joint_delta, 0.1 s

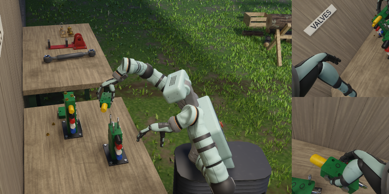R joints 135 57 -60 89 117 -102 111, 627 -35 272, 4 42 -91, 100 -9 0, 46, tips 11 10 105, 19 69 105, 5 69 106. L joints 134 121 -43 119 142 -114 73, 422 363 320, 33 0 -94, -94 0 -33, 81, tips 13 11 103, 20 -88 105, 5 -90 105. Torso joints 41. Base. Camera 505 1437 1157, -5 -86 -51, -100 3 4

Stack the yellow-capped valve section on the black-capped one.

R516449519475520512458485t506534491i499482497m500483496 L500502499501500502499500t500500500i500498499m500500500 B500500500
